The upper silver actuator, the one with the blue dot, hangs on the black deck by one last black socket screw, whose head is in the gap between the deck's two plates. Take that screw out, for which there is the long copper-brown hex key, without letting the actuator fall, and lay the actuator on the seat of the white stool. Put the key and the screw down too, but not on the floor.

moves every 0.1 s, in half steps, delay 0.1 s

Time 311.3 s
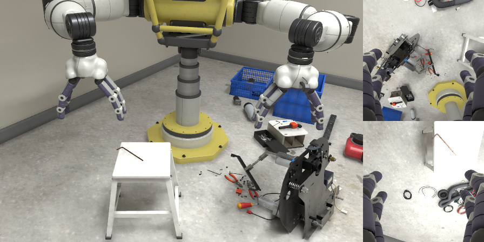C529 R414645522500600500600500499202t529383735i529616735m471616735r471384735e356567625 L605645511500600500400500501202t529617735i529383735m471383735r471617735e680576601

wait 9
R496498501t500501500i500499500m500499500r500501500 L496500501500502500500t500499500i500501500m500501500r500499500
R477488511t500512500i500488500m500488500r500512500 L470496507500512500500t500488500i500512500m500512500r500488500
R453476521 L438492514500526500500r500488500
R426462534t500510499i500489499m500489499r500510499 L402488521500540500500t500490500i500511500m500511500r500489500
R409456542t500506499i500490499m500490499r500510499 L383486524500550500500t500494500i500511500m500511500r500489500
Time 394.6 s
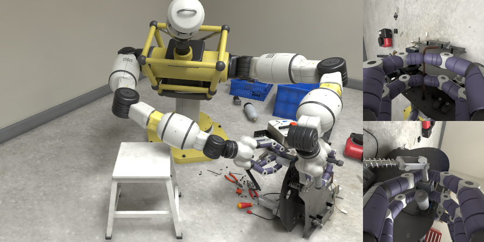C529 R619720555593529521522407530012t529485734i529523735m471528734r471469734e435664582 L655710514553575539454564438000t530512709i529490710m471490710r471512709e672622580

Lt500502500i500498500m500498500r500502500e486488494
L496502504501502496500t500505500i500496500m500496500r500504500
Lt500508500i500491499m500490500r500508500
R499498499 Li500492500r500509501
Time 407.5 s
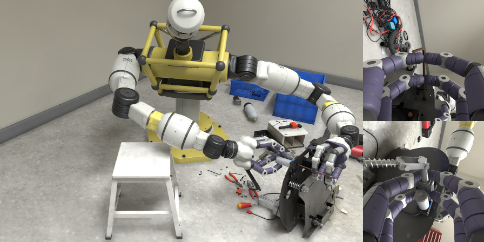C529 R619720555593529521522407530012t529485734i529523735m471528734r471469734e435665582 L653710512433516428478402498000t530511710i529489711m471491710r471513710e716692691

L494490506530494468500t500494496m500509495e530400490
L492494503533494468500i500511494m500510494r500488493e524410470
L492496503535494465500e520418455
L492496503541492459500t500493495i500512493m500511493r500487492e517414429
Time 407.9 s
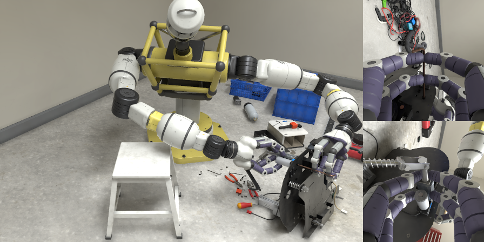C529 R619720555593529521522407530012t529485734i529523735m471528734r471469734e435665582 L653710513443544431459411477000t530511710i529489710m471491711r471512711e721674686

L489496500548492452500e514416401
L489496500550490451500t500492495i500513492m500512493r500485491
L489498500550490451500i500514492m500514491
L489500500548490452500t500491494i500515491m500515491r500484491
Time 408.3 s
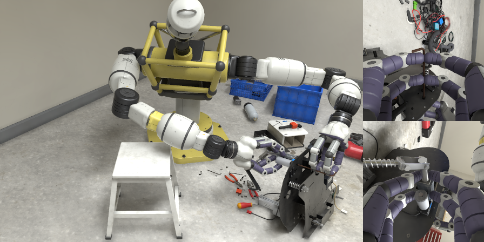C529 R619720555593529521522407530012t529485734i529523735m471528734r471469734e435665582 L654710513465577447439438450000t530511710i529489710m471491711r471512711e722658664

L489500497548492452500
L490502499545492452500t500490494i500516490m500516490r500483490
L490502499544492453500e446426339
L490502499544490453500t500489493i500518489m500517489r500482489e434424343
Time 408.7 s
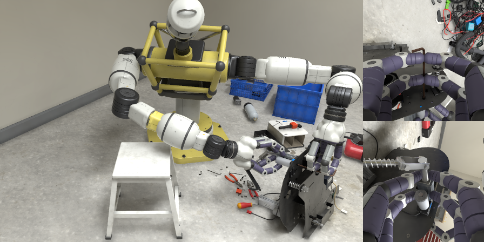C529 R619720555593529521522407530012t529485734i529523735m471528734r471469734e435665582 L654711513490595470430472434000t530511710i529489710m471491710r471512710e718648641

L490502499542490452500e421426347
L490504499541492453500i500519488m500519488r500481488e412436356
L492504500541492453500t500488492r500480488
L492506500542492452500i500520487m500520488
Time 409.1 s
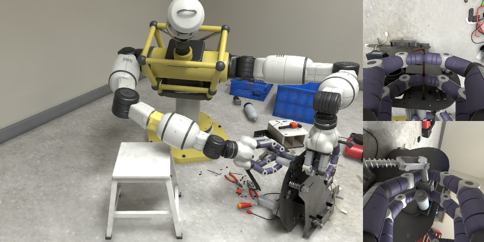C529 R619720555593529521522407530012t529485734i529523735m471528734r471469734e435665582 L655711514519598500433513427000t530511710i529490711m471491710r471512710e704634612

L492504500544492451500t500487491i500521486m500520487r500479487
L490506499540494455500e384468387
L490506501533496462500t500486490i500522485m500522486r500478486e393458409
L492502503520498472500e419452445
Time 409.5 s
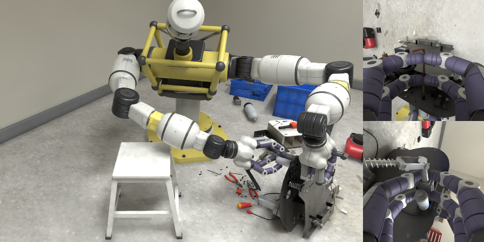C529 R619720555593529521522407530012t529485734i529523735m471528734r471469734e435665582 L655711514546582533448555435000t530511710i529490711m471490710r471512710e677625583

Li500523485m500523485r500476485
R500498500 L494500506
Rt501521491i499454473m499468488r499538484 Lt500485490i500524484m500524484r500475484
hold
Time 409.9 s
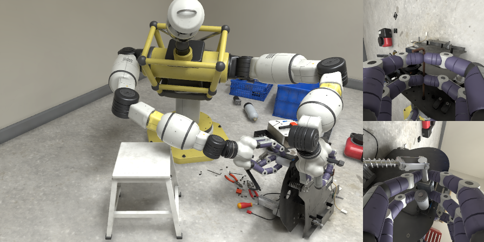C529 R619720555593529521523407530012t529485734i529523735m471528734r471469734e435664582 L655710514552576539454564438000t530511710i529490711m471490710r471512710e672621580

L497504506500502497500t500492495i500513493m500513493r500487493
L497504506501500496500t500500499i500501500m500501500r500499500e490490496
L497504506503500494500t500502500i500498500m500498500r500502500
Lt500504500i500495500m500496500r500504500
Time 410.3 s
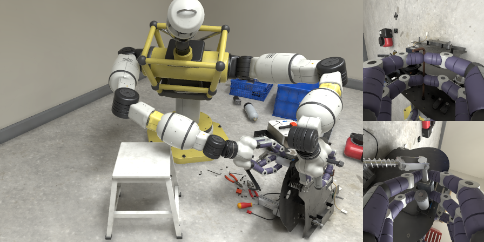C529 R619720555593529521523407530012t530485734i529523735m471528734r471468734e436664583 L655710514553574541455565439000t530512711i529489711m471490710r471513711e670620579

R499500499 Lt500509501i500489500m500489500r500509500
L500502500499502499500t500507500i500491500m500491500r500509500
Lr500504500
L500500500
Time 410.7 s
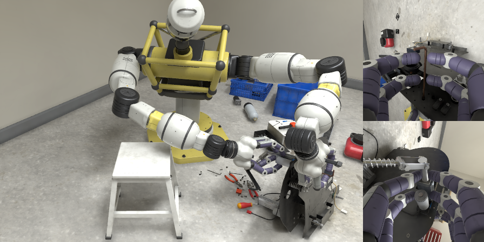C529 R619720555593529521523407530012t530485734i529523735m471528734r471469734e435664583 L655711515554574540456566439015t530520711i529480711m471480710r471521710e670620579

L504504501492502508500i500500499
L508508503476506524500i500501500
L511508503463508537500
L508502503459508541500
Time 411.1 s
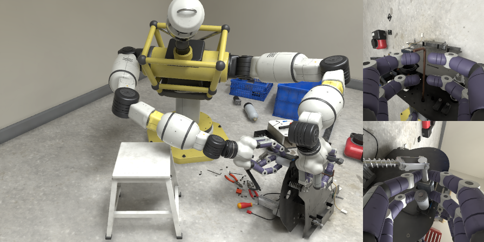C529 R619720555593529520523407530012t530485734i529523735m471528734r471469734e435664583 L656712515548582530448555434015t530521711i529480710m471480710r471520710e676620583

R500500500 L506500503458508542500
L503498503459508544500
L504498501459508544500e602552636
L503500503460508542500
